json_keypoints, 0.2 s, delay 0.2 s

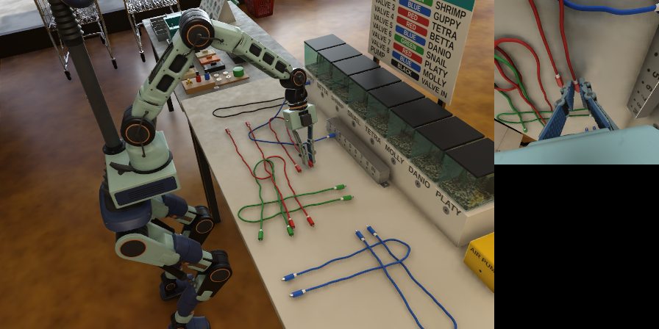R 542 -162 40, 2 -34 -94, 100 7 0, 13. Base. Camera 72 -1158 929, 19 75 -63, 94 -33 -10
{"arm": {"points": [539.8, -120.5, 152.5, 525.6, -162.8, 39.8, 558.9, -160.3, 39.7]}, "base": [0.0, 0.0, 0.000]}

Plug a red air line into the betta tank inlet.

{"arm": {"points": [540.6, -120.9, 202.3, 533.1, -162.7, 89.6, 553.1, -161.2, 89.5]}}
